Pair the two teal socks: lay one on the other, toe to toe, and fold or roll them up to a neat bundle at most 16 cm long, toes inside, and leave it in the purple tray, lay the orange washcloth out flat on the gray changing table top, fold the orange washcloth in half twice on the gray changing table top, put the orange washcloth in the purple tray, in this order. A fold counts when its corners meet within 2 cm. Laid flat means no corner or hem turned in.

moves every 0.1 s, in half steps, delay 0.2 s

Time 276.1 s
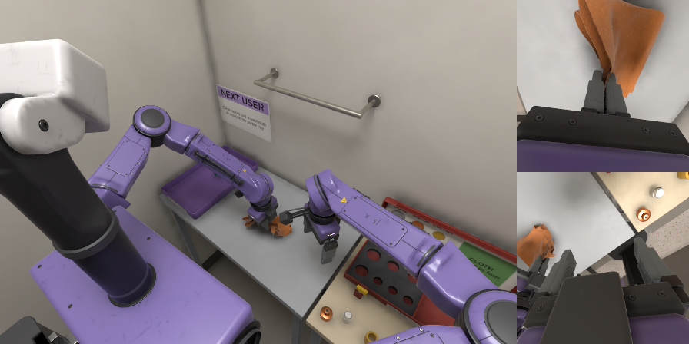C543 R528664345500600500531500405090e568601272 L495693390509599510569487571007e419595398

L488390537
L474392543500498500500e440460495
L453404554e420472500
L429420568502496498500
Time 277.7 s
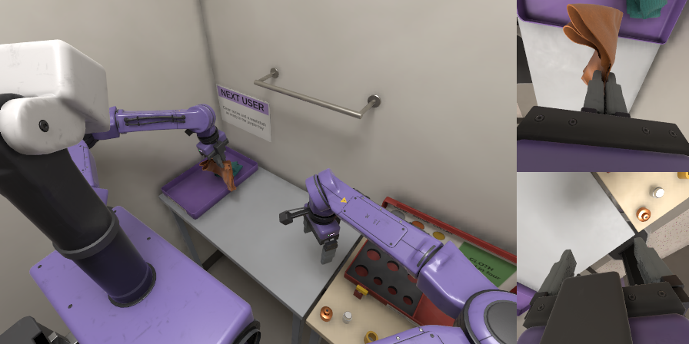C543 R527664345500600500531500405090e568601272 L451662434514598514566480573007e366598394

L427532564502500500500
L437534555
L456526540
hold
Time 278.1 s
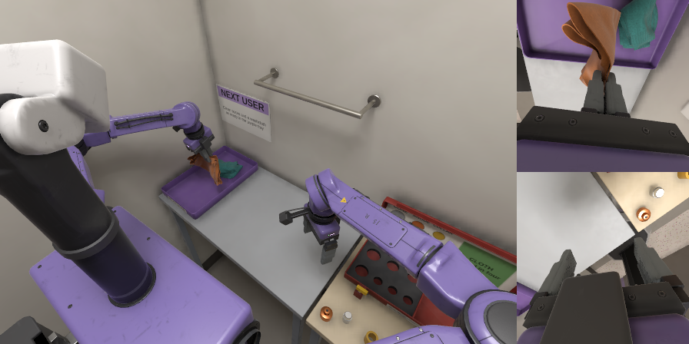C543 R527664345500600500531500405090e568601272 L437666447514598515565480573007e360602392

hold
hold
hold
hold
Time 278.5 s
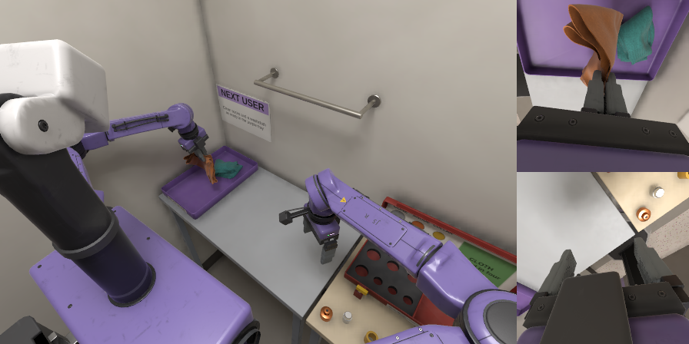C543 R527664345500600500531500405090e568601272 L434668449514598515565479573007e360603391

hold
hold
hold
hold
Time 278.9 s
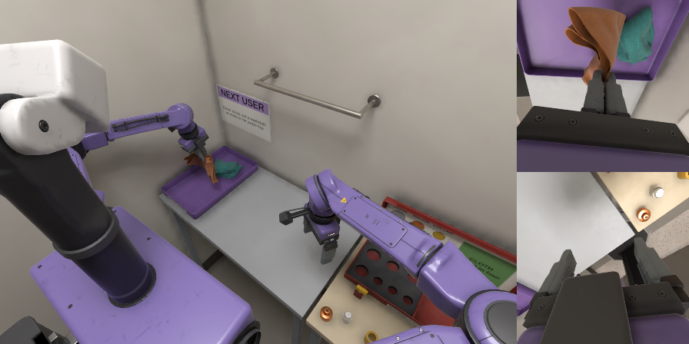C543 R527664345500600500531500405090e568601272 L434668449514598515565479573007e360603391

hold
hold
hold
hold
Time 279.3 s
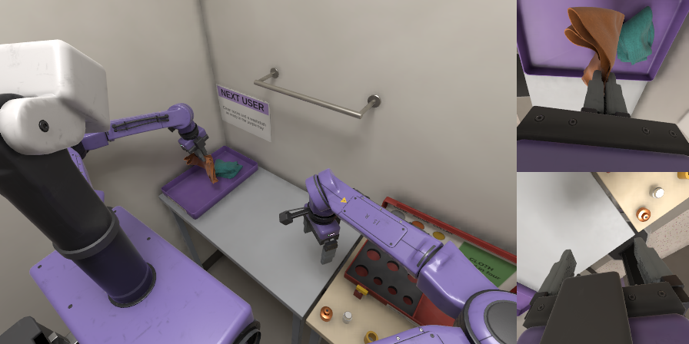C543 R527664345500600500531500405090e568601272 L434668449514598515565479573007e360603391

hold
hold
hold
hold
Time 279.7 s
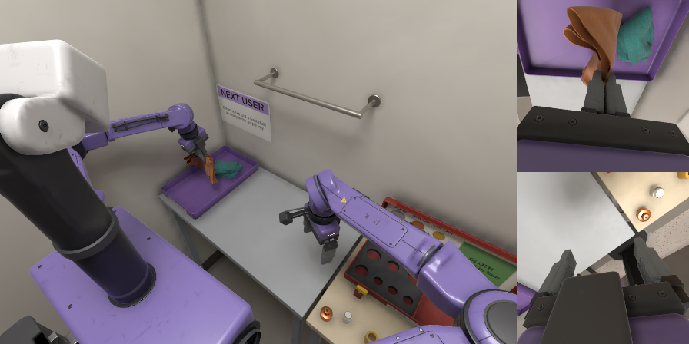C543 R527664345500600500531500405090e568601272 L434668449514598515565479573007e360603391

hold
hold
hold
hold
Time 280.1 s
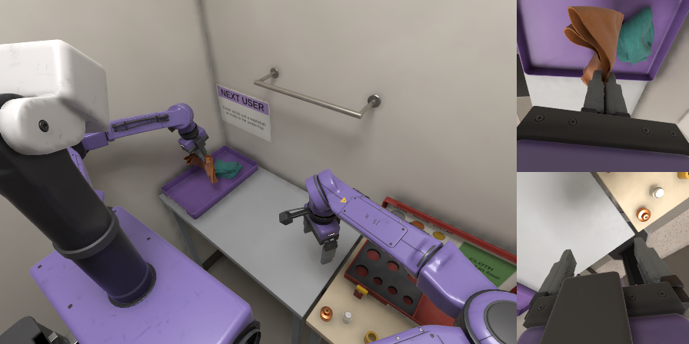C543 R527664345500600500531500405090e568601272 L434668449514598515565479573007e360603391

L493522518500492498500
L486542537500484494500
L481562551502476492500
L481570553501476490500
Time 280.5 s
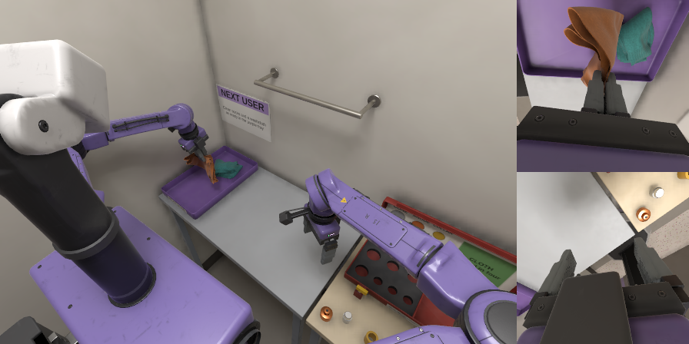C543 R527664345500600500531500405090e568601272 L433671451514598516563479575007e360604392

L480572541503480490500e502524506
L479570525505486490500
L472560499509492490500
L467550478513500489500
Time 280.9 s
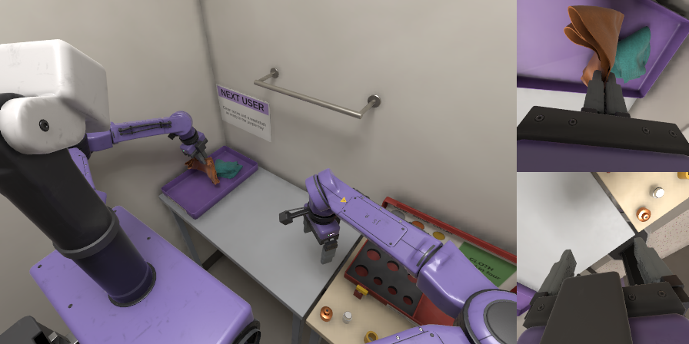C543 R528664345500600500531500405090e568601272 L430683459518597519552475581007e361607393

L462542462515506489500
L462536454518510491500
L462536452516512491500
L465536452516512493500
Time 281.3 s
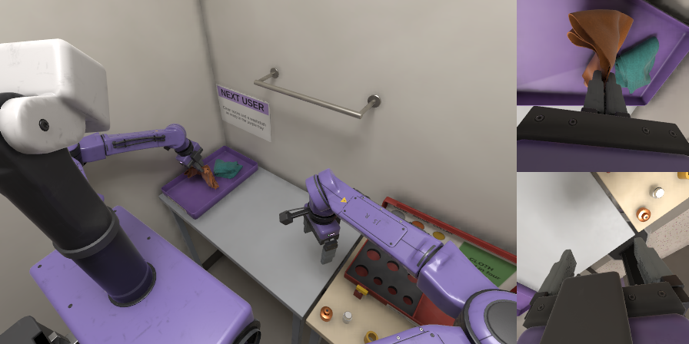C543 R527664345500600500531500405090e568601272 L424690453523594526553465577007e352613387

L474526465
L487514479
hold
hold
